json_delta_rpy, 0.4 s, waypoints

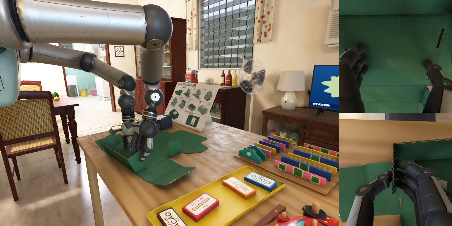R 447 -119 66, -34 -4 -94, -12 99 0, 0, tips 0 -10 145, 23 7 146, 0 6 146, -23 5 147. L 483 51 19, 0 -1 -100, -3 100 -1, 112, tips 0 65 145, 23 -64 147, 0 -64 146, -23 -64 147. Base. Camera 151 -751 411, 55 80 -25, 82 -58 -4

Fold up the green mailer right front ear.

{"right": {"position": {"x": 24.2, "y": 2.3, "z": -12.2}, "rotation": {"roll": -0.1, "pitch": -0.5, "yaw": 0.0}, "thumb": {"thumb_x": 0.0, "thumb_y": 9.5, "thumb_z": -5.2}, "index": {"index_x": 0.0, "index_y": -4.2, "index_z": -2.2}, "middle": {"middle_x": 0.0, "middle_y": -4.7, "middle_z": -2.0}, "ring": {"ring_x": 0.0, "ring_y": -7.6, "ring_z": -3.4}}, "left": {"position": {"x": -2.9, "y": 0.9, "z": -14.4}, "rotation": {"roll": 0.3, "pitch": -0.2, "yaw": -1.6}, "grip": 0.77, "thumb": {"thumb_x": 0.0, "thumb_y": -4.9, "thumb_z": 1.3}, "index": {"index_x": 0.0, "index_y": 3.4, "index_z": 1.7}, "middle": {"middle_x": 0.0, "middle_y": 0.3, "middle_z": 0.1}, "ring": {"ring_x": 0.0, "ring_y": -0.5, "ring_z": 0.4}}, "base": {"forward": 0.1, "left": 0.0, "turn_left": 0.0}}
